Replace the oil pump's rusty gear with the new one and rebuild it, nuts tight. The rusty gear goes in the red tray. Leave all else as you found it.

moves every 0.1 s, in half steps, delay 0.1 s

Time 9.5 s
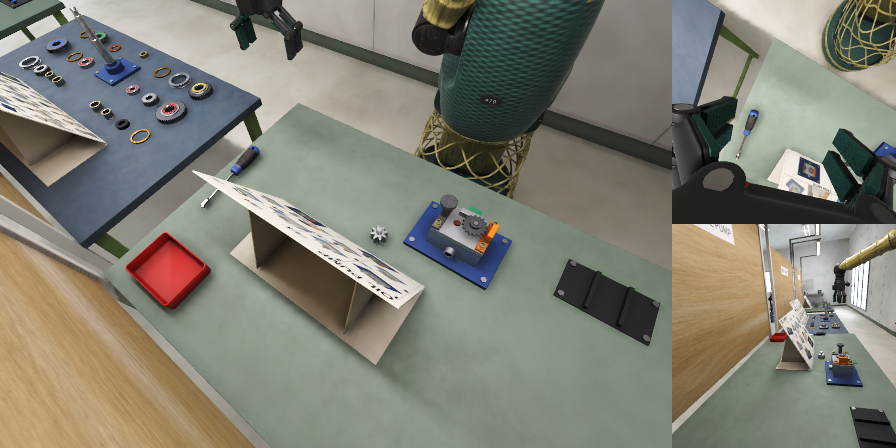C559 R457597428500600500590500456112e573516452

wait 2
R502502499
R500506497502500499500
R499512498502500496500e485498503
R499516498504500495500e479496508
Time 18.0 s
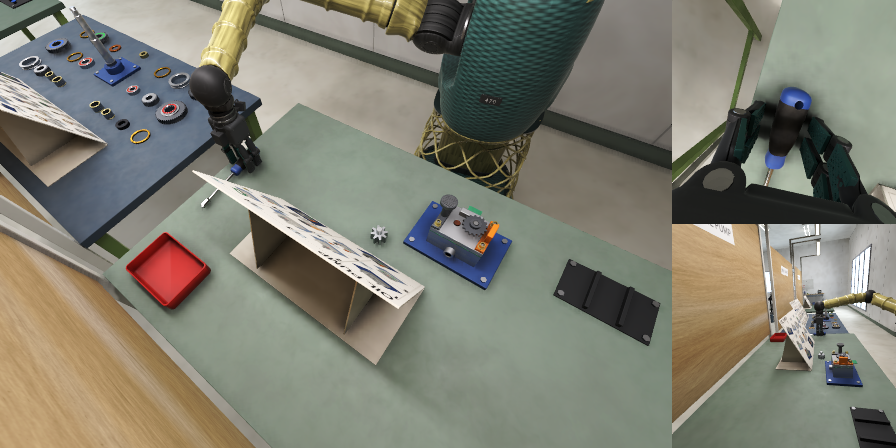C559 R423663408500600500583500444058e447596526

R503498500500500500460
R500498500500500500460
R500498500500500500460
R503498500500500500460
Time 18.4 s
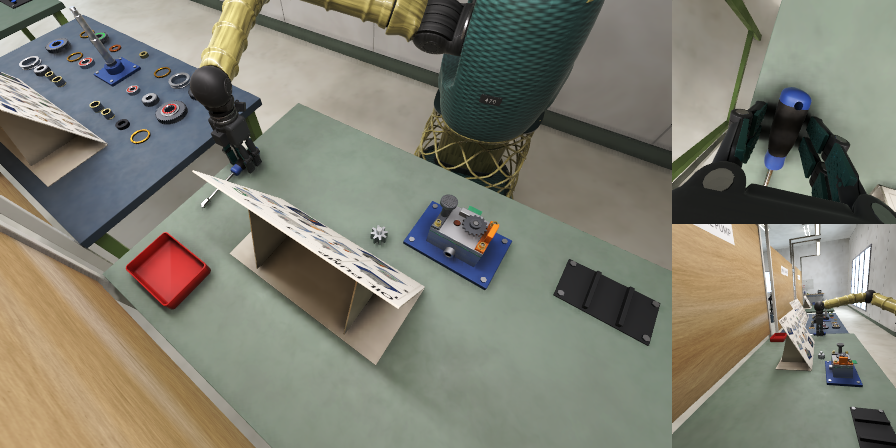C559 R423663409500600500583500444046e447596526

R503500500500500500490
R502500499500500500490
R500500500501500502490
hold
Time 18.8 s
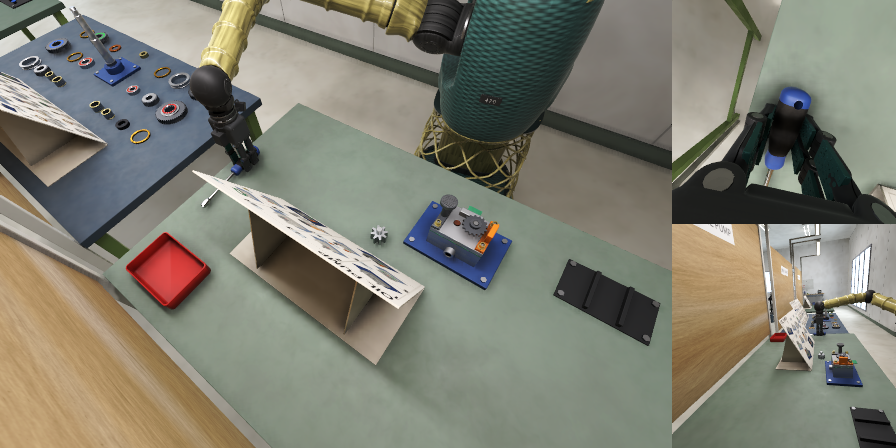C559 R423663409500600499583499444032e447596526

R502500499500500500500
hold
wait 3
R513478508500502497500e500506510
R527454517503504493500e502504516
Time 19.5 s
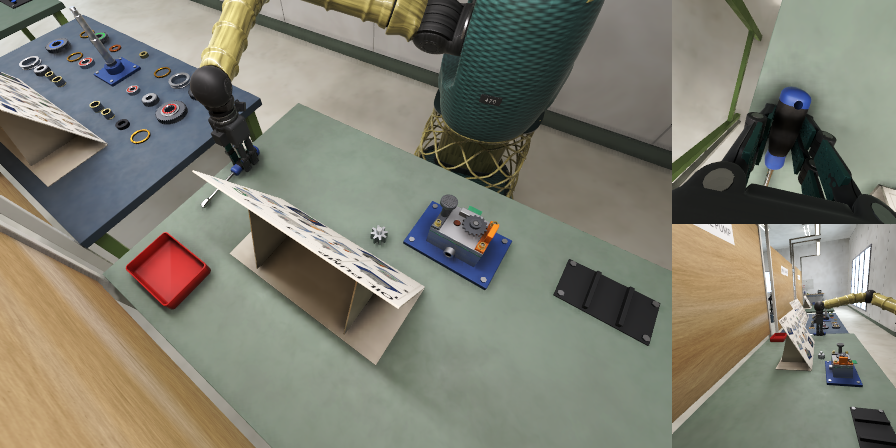C559 R423663409500600500583500444032e447596526

R549438531503508488500
R568432540506510484500
R580432546506512481500
R582436549508512480500
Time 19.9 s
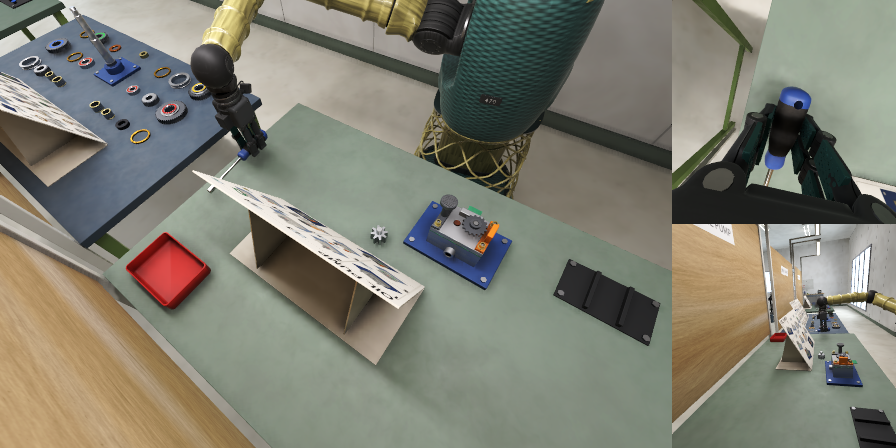C559 R433652415508600502580495440032e448597532

R582440552508514477500
R583442551510514476500e503524535
R587440546510514476500
R588440538509516474500e500526520
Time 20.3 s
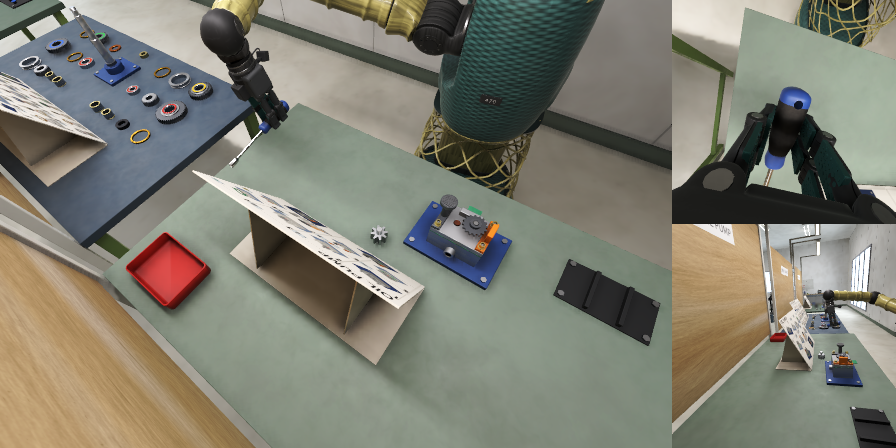C559 R450639426523597505572486432032e449601541

R593438524510516473500e497520510
R596442510509516471500
R596444490509516471500
R597444475509516471500
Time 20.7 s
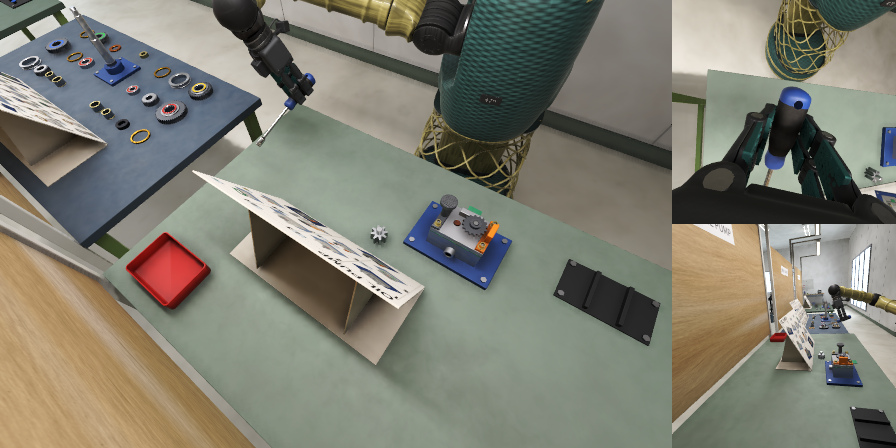C559 R469626431542591508560479423032e449604543

R595448457509516474500
R590454443509516474500
R583458433507516475500e507446451
R579462428507516475500e506452447
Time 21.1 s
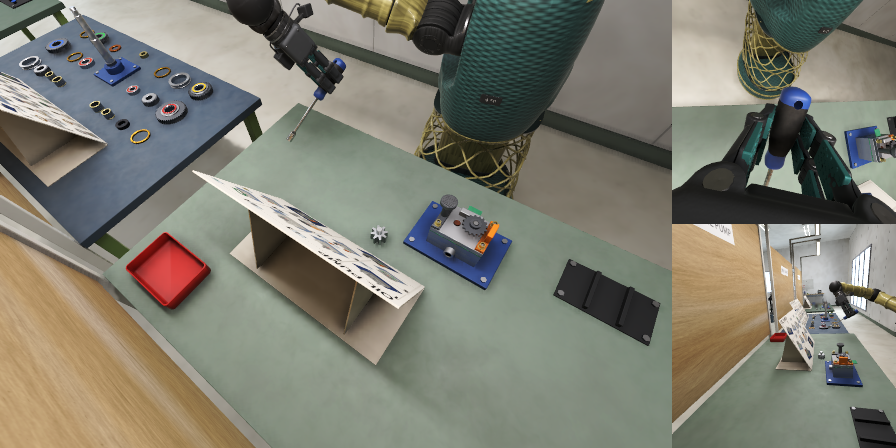C559 R489616423559581508546475415032e451592536

R577464425505516477500e508452443
R577464422505516477500e510452441
R579464421505518477500e510456441
R576466421507518475500e510462441
